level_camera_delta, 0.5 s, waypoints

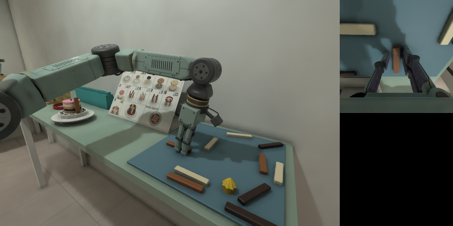R 55 264 461, -17 98 12, -58 0 -82, 34. Base. Camera 295, 1 32 95, 100 -2 0

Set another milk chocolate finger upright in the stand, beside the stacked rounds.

R500501500500500500480 B500500500
